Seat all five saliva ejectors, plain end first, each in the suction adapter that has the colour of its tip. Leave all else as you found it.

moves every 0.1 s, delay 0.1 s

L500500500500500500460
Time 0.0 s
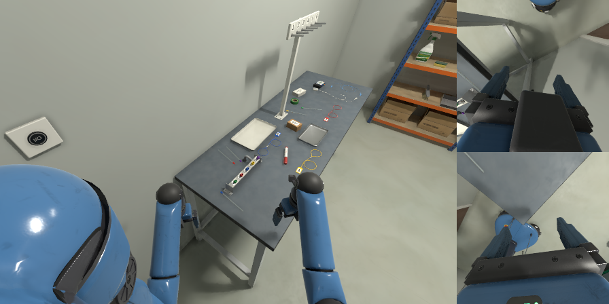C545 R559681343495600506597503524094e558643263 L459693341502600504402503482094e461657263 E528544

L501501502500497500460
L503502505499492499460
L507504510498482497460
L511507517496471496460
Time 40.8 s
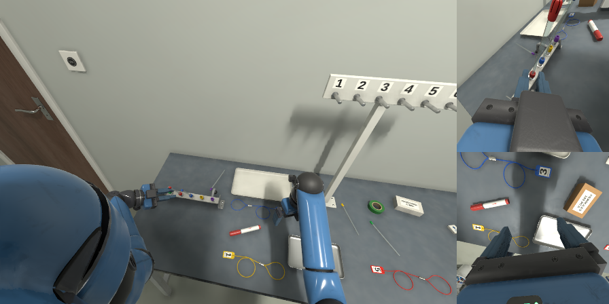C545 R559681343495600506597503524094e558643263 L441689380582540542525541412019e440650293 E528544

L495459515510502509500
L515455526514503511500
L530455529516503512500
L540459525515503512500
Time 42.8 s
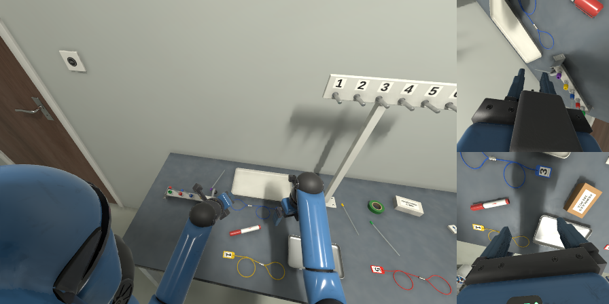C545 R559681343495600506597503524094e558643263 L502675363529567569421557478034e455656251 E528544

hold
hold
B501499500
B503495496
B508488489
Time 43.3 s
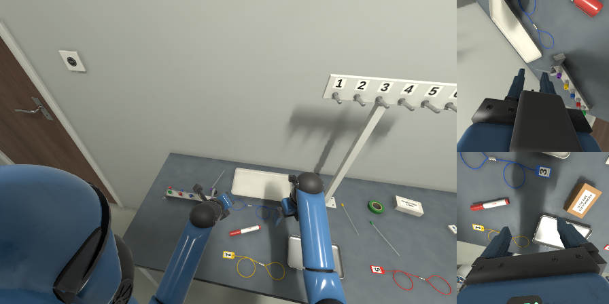C545 R559681343496600506597503524094e559643263 L502675363529567569421558478034e456656251 E528544

B514480480
B519472472
B523465466
B527458460
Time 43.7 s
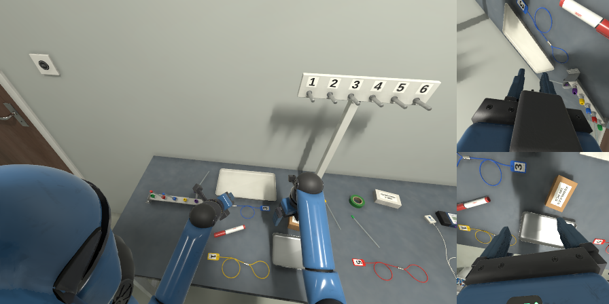C545 R559681343496600505597503524094e559643263 L502676363529567569421558478034e456656251 E528544

B530453455
B532450451
B533448449
B534447448
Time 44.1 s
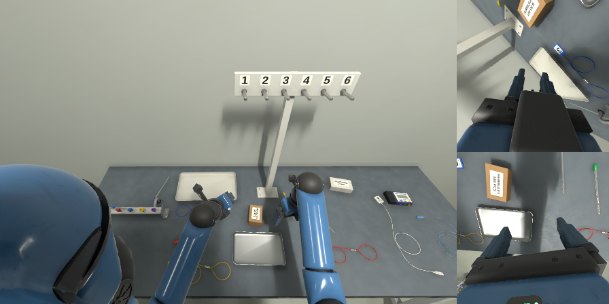C545 R559681343495600505597503524094e559643263 L502676363529567569421557478034e455656251 E528544

B534447449
B532449450
B530453454
B527458459
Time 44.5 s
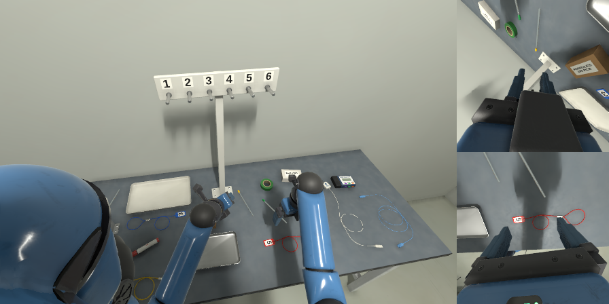C545 R558681343495600505597504524094e557643263 L502676363529567568421557478034e454656250 E528545

B524463464
B519470471
B515479478
B509487486
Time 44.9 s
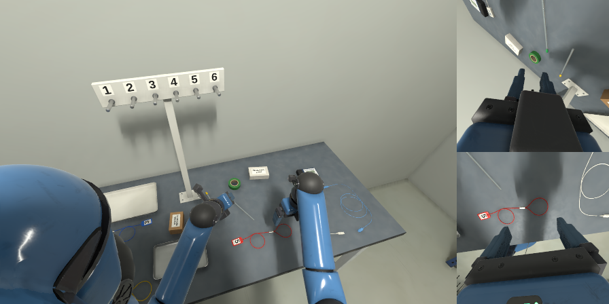C545 R558681343495600506597504524094e557643263 L501676363529567569421557478034e454656251 E528544

B504495494
hold
hold
hold
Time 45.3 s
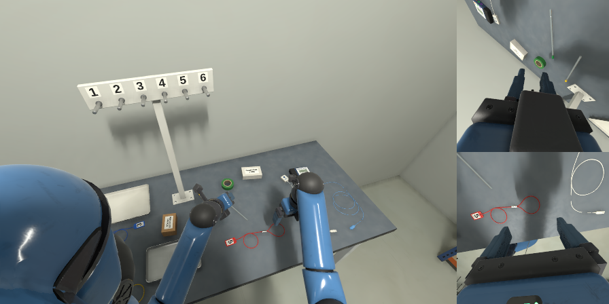C545 R559681343495600506597503524094e559643263 L502676363529567569421557478034e456656251 E528544

hold
hold
hold
hold
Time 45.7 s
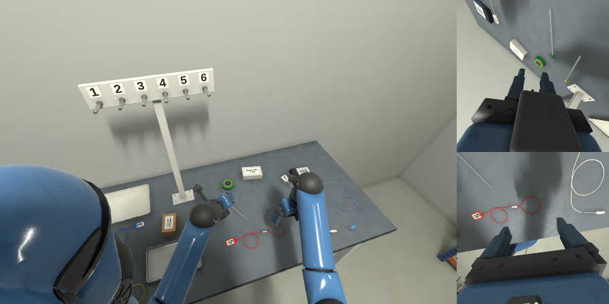C545 R558681343495600506597503524094e558643263 L502676363529567569421557478034e455656251 E528544

hold
L500504503497496496500
L503509507492491491500
L506517513485484485500
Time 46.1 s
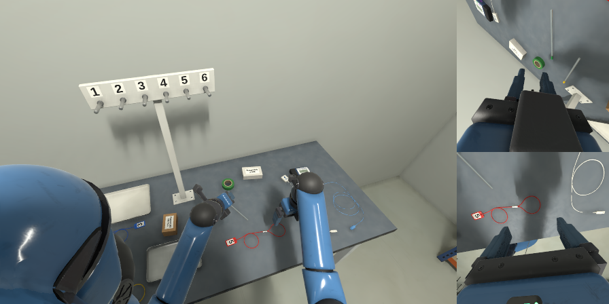C545 R559681344495600506597503524094e559643263 L503677364529569567427561469034e457656253 E528544

L508524517479476479500
L508526520475471475500
L507526520473467475500
L507523519472465476500
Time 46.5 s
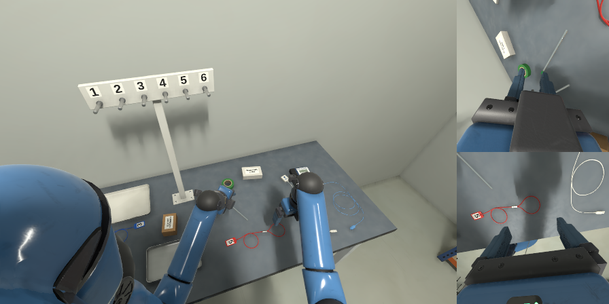C545 R559681343495600506597503524094e558643263 L506689373530580552473560425034e462657268 E528544

L507520517471465478500
L506517514470464480500
L506515512470463482500
L505513510469463485500
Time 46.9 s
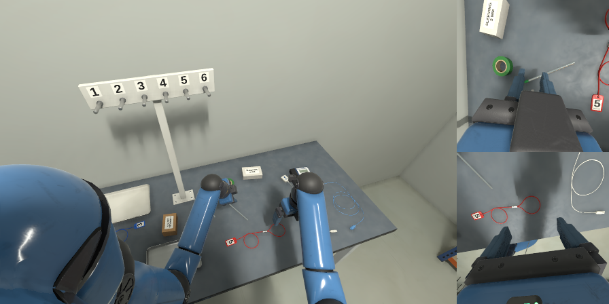C545 R559681343495600506597503524094e558643263 L509697379534589531535519408034e467655285 E528544

L504510508468463487500
L503507506468462490500
L502505504467462492500
L501501501466462495500
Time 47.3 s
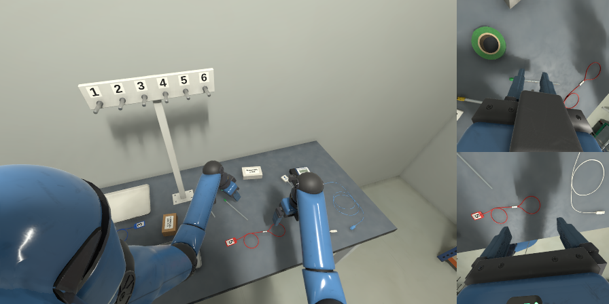C545 R559681343495600506597503524094e558643263 L510701382538592506579471445034e470649301 E528544

L500498499465463497500
L500495497465464500500
L499492495464464503500
L498488494463465505500
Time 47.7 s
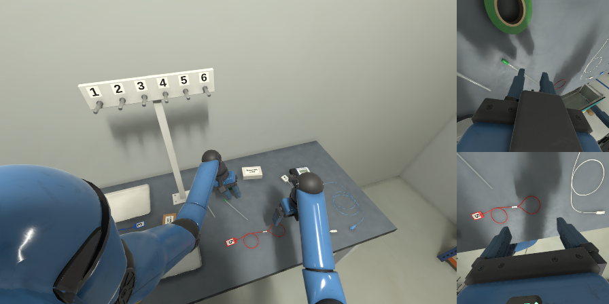C545 R559681343495600506597503524094e558643263 L510699381543588480590460515034e470642315 E528544

L497486493463467507500
L496485493468472508500
L497485494473478508500
L498489496481485506500
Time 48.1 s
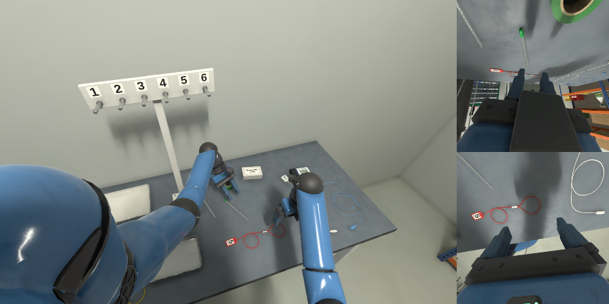C545 R559681343495600506597503524094e558643263 L509693378547577457575490565034e470634325 E528544

L498493497489492504500
L499496498495497502500
hold
L500500500
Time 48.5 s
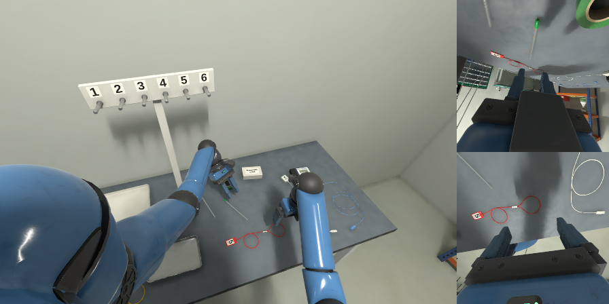C545 R559681343495600506597503524094e558643263 L509691378548574453570500571034e470632327 E528544

hold
L500500499500500500497
L502503497
L505507494
L510513488
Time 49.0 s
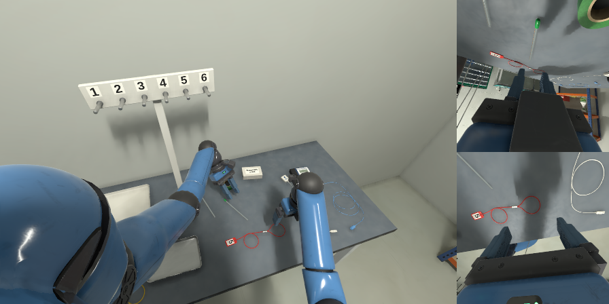C545 R559681343495600506597503524094e558643263 L510693376548574453570500571034e470632326 E528544

L515518482
L517523479500500500497
L517525478
L515524481500499500497
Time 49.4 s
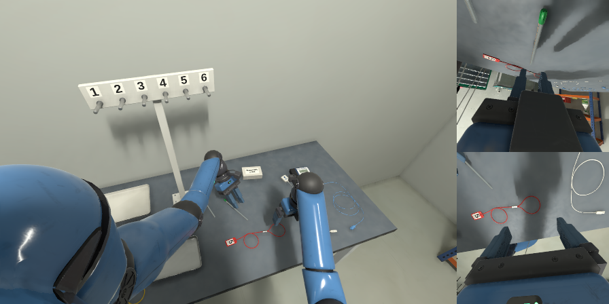C545 R559681343495600506597503524094e558643263 L517702368547574453570500571028e473638320 E528544

L512522486
L507517492501500500497
L503511496
L501506499500500500497
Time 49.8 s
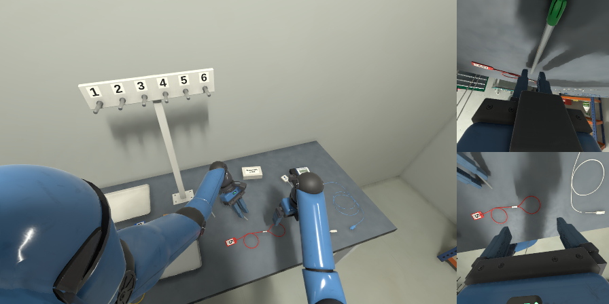C545 R559681343495600506597503524094e558643263 L520710363548575453570500571022e474639318 E528544

L500504500
hold
hold
L499501500500500500497
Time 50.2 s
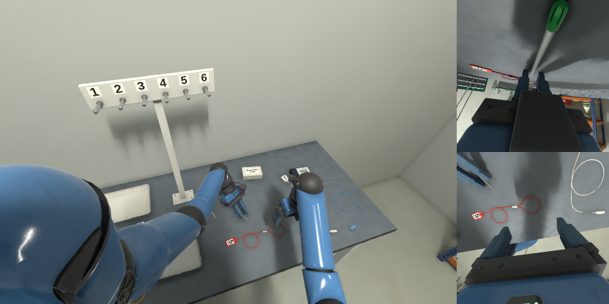C545 R559681344495600506597503524094e558643263 L520711364548574453570500571019e474638319 E528544

hold
L500501500500500500497
hold
L500501500500500500497
